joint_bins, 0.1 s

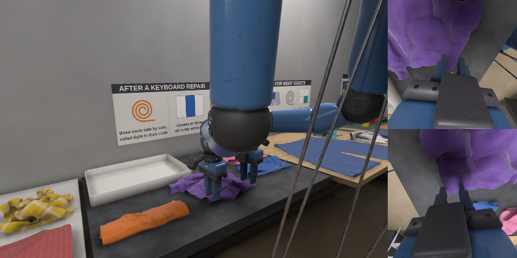R joints -14 -2 85 -1 -83 -85, 409 -135 33, 1 -1 -100, 99 16 1, 32. L joints -28 0 83 0 -82 -62, 392 50 33, 2 -1 -100, -100 1 -2, 30. Torso joints 831. Base. Camera -125 424 388, 84 -50 -20, -52 -85 -4

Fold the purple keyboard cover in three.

128 128 125 128 131 128 86 128 128 125 128 130 128 80 128 128 128 128
